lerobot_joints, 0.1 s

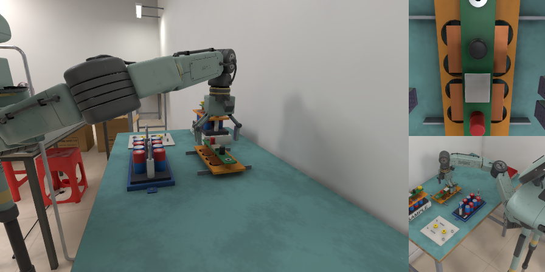R joints 44 108 -83 83 107 -99 -49, 782 -4 72, 0 0 -100, -100 0 0, 118. Torso joints 517. Camera 550 -599 284, 29 91 -29, 96 -29 2
{"j1.pos": 44.3, "j2.pos": 108.0, "j3.pos": -82.6, "j4.pos": 83.1, "j5.pos": 107.4, "j6.pos": -99.2, "j7.pos": -48.5, "grip.pos": 99, "t1.pos": 516.8}

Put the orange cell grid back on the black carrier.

{"j1.pos": 45.0, "j2.pos": 106.1, "j3.pos": -84.6, "j4.pos": 85.5, "j5.pos": 105.9, "j6.pos": -96.4, "j7.pos": -47.8, "grip.pos": 99, "t1.pos": 516.8}
